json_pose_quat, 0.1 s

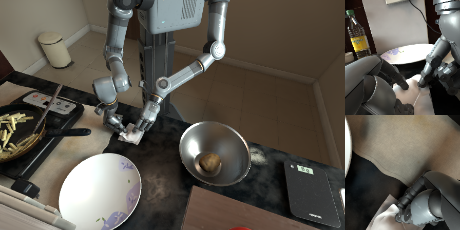R 400 -388 882, 54 46 -71, -47 -53 -70, 0, tips 14 40 125, 24 52 126, 6 44 66, -13 42 59. L 408 -327 883, 4 -57 -82, -86 40 -32, 14, tips 17 -25 124, 25 -68 125, 6 -44 75, -13 -40 66. Camera 883 -445 1577, -53 33 -78, 45 89 7
{"right": {"position": [0.400, -0.388, 0.882], "rotation": [0.337, -0.858, 0.346, -0.177], "gripper": 0.000, "thumb": [0.014, 0.040, 0.125], "index": [0.024, 0.052, 0.126], "middle": [0.006, 0.044, 0.066], "ring": [-0.013, 0.042, 0.059]}, "left": {"position": [0.408, -0.327, 0.883], "rotation": [0.131, 0.476, -0.827, 0.270], "gripper": 0.014, "thumb": [0.017, -0.025, 0.124], "index": [0.025, -0.068, 0.125], "middle": [0.006, -0.044, 0.075], "ring": [-0.013, -0.040, 0.066]}}

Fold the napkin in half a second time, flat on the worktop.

{"right": {"position": [0.399, -0.389, 0.883], "thumb": [0.017, 0.040, 0.123], "index": [0.024, 0.053, 0.125], "middle": [0.006, 0.044, 0.069], "ring": [-0.013, 0.041, 0.062]}, "left": {"position": [0.409, -0.326, 0.880], "rotation": [0.130, 0.477, -0.827, 0.269], "gripper": 0.020, "thumb": [0.015, -0.020, 0.124]}}
